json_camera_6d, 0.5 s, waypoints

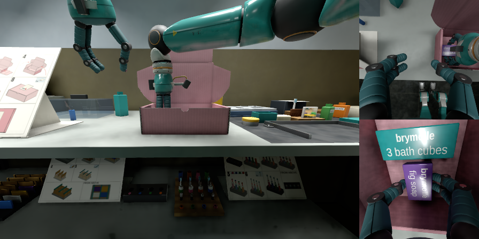R -45 2 408, 3 95 30, 0 30 -95, 47, tips 0 -32 145, 12 32 146, -12 32 147. L -187 -145 322, -1 80 60, 100 1 0, 49, tips 0 34 145, 12 -33 146, -12 -33 147. Base. Head 0 12. Camera 111, 0 -98 -20
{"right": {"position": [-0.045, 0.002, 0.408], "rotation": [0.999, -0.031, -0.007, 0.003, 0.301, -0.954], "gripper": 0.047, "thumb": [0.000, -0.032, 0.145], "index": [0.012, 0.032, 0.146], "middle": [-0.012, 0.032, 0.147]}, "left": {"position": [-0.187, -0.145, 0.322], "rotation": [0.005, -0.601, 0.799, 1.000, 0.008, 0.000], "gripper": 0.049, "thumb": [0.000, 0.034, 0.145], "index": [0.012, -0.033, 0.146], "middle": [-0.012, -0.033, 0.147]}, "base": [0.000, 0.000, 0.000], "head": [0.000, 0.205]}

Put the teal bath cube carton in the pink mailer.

{"right": {"position": [-0.045, 0.001, 0.408], "rotation": [0.999, -0.031, -0.008, 0.002, 0.301, -0.954], "gripper": 0.060, "thumb": [0.000, -0.039, 0.146], "index": [0.012, 0.038, 0.147], "middle": [-0.012, 0.038, 0.147]}, "left": {"position": [-0.186, -0.145, 0.322], "rotation": [0.005, -0.601, 0.799, 1.000, 0.008, 0.000], "gripper": 0.050, "thumb": [0.000, 0.034, 0.145], "index": [0.012, -0.033, 0.146], "middle": [-0.012, -0.032, 0.147]}, "base": [0.000, 0.000, 0.000], "head": [0.003, 0.205]}
